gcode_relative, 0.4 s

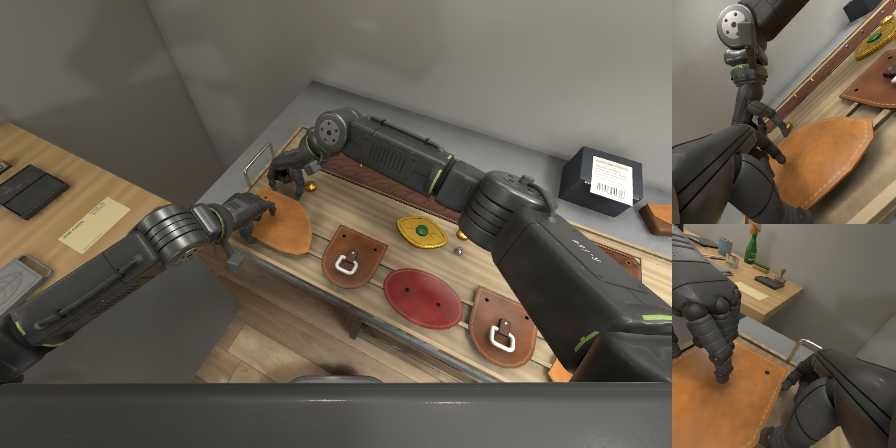R 526 112 40, -26 16 -95, 46 89 2, 29, tips 11 10 105, 12 68 106, 5 37 63, -8 34 56, -17 32 50. L 436 147 47, 19 -10 -98, -84 49 -22, 37, tips 13 -4 104, 13 -71 105, 5 -37 62, -8 -34 55, -18 -33 50. Base. Head 0 58. Camera 123 1 553, 53 0 -85, 0 -100 0

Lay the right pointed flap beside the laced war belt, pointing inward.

T1 G91 G1 X0.1 Y0.5 Z0.0 A0.0 B-0.1 C-0.2 S29.4
T1 M100 (thumb) 1.4 0.3 0.2
T1 M100 (index) 0.4 0.8 -1.1
T2 G91 G1 X-0.1 Y0.0 Z0.6 A0.0 B0.0 C0.0 S20.8
T2 M100 (thumb) 0.1 -3.2 -0.7
